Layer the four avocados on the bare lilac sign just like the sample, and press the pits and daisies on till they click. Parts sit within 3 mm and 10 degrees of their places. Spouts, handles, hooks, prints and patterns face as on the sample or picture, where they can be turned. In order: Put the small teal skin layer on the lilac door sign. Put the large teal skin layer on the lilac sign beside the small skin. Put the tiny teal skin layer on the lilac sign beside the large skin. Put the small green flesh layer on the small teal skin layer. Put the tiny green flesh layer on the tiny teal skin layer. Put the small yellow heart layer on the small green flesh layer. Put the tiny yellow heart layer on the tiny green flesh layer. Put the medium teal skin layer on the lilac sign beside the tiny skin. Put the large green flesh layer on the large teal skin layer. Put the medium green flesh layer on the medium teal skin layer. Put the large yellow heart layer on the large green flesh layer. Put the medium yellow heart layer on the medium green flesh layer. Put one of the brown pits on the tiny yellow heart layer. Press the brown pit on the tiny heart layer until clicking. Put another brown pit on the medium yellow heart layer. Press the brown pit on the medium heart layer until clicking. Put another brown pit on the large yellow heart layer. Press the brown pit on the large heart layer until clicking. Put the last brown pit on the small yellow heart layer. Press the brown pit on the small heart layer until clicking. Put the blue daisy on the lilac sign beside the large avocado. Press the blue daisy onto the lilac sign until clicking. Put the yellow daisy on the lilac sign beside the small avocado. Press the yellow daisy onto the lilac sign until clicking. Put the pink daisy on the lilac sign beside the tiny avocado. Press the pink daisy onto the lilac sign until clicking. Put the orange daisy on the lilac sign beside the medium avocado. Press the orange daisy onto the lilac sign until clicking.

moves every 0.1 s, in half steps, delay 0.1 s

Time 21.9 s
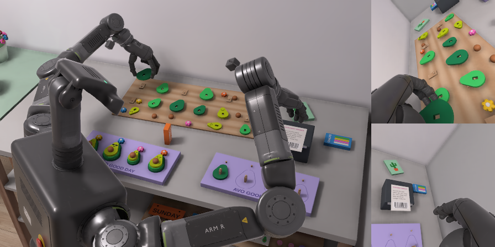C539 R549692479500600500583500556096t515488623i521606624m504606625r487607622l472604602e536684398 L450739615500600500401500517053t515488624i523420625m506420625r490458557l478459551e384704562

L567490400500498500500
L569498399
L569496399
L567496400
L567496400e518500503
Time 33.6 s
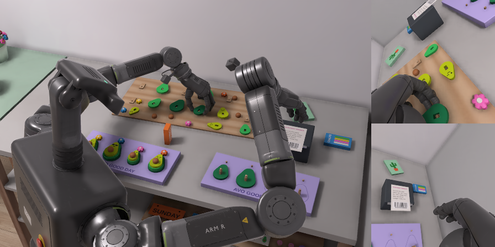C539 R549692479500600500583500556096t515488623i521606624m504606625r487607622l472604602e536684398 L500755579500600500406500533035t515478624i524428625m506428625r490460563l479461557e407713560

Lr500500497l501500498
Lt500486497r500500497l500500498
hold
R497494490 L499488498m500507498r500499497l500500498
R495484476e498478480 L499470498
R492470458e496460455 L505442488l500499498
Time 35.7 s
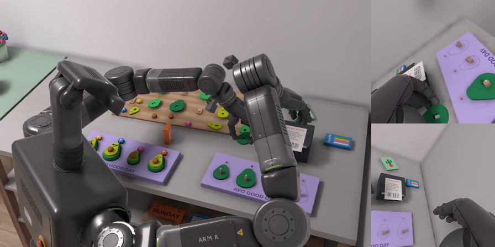C539 R546680462500600500583500556096t515488623i521606624m504606625r487607622l472604602e533672381 L535737515500600500403500524035t515478624i524428625m506428625r490458556l478458551e438705550

L554498397e572488440
L551498402501496498500e564486440
L544496413501496498500e560490440
L536498428e549494447
L528498446499498498500e536494457
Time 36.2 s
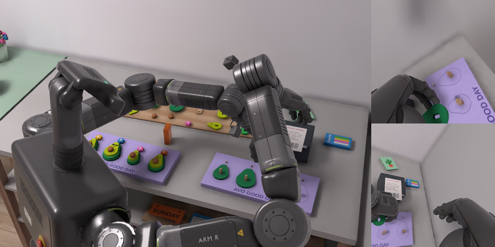C539 R546680461500600500583500556096t515488623i521606624m504606625r487607622l472604602e533672381 L548737490500600500402500521035t515478624i524428625m506428625r490458556l478458551e455702535

L519498464
L509496479
L502498491
hold
hold
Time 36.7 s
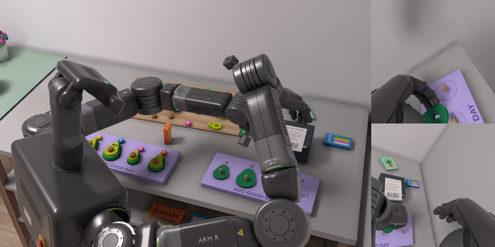C539 R546680461500600500583500556096t515488623i521606624m504606625r487607622l472604602e533672381 L552737483500600500402500520035t515478624i524428625m506428625r490458556l478458551e461701528

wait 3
R494496500 L495498504
L493498504
R494494502
R496496501
hold
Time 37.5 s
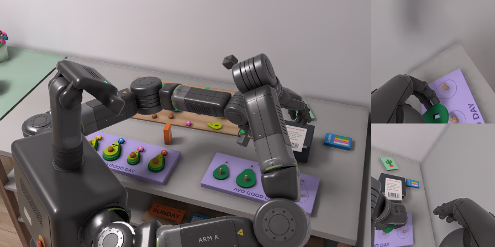C539 R545679462500600500583500556096t515488623i521606624m504606625r487607622l472604602e533672381 L551737483500600500402500520035t515478624i524428625m506428625r490458556l478458551e460702528

hold
L497512497500498500500
L498528494
L498538492
L496534495500498500500
L497526497
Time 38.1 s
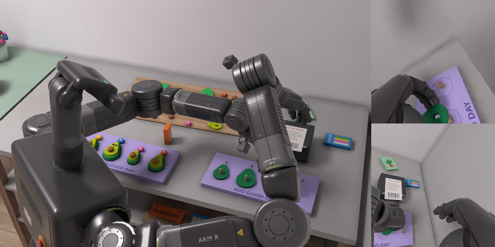C539 R545679461500600500583500556096t515488623i521606624m504606625r487607622l472604602e533672381 L551743482500600500402500519035t515478624i524428625m506428625r490458556l478458551e461704528

L498520499
L498514501
L496510501
L496508501
L496510501
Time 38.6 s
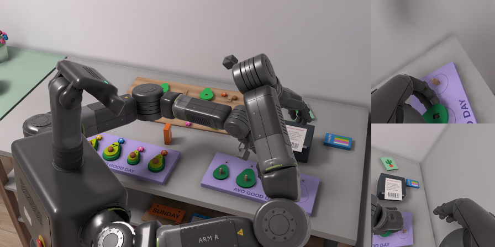C539 R545679461500600500583500556096t515488623i521606624m504606625r487607622l472604602e533672381 L551748482500600500402500518035t515478624i524428625m506428625r490458556l478458551e460707528

L498514501
L498516501
L496518501
L496514501t500490498i500506499m500505499r500499500
L496508501t500497500i500502500m500502500
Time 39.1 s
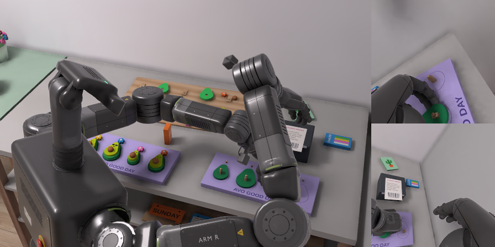C539 R546679461500600500583500556096t515488623i521606624m504606625r487607622l472604602e533672381 L551752482500600500402500518035t515478624i524428625m506428625r490458556l478458551e460710528

Lt500501500i500499500m500499500r500501500
Lt500501500r500501500
Lt500502500i500498500m500498500
Lt500502500i500498500m500498500
Lt500503500i499496500m500497500
Li499497500
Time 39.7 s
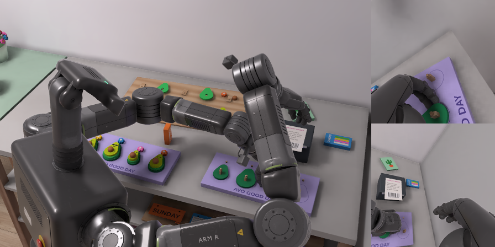C539 R545679461500600500583500556096t515488623i521606624m504606625r487607622l472604602e533672381 L551753482500600500402500518040t515480624i524426626m506425625r490458556l478458551e460710528

Lt500502500
hold
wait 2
L496478501r500501502l500501501
L493456504i501500500r500501506l501502505
L481432520500502500500t500501500r500501505l500501504e489464522
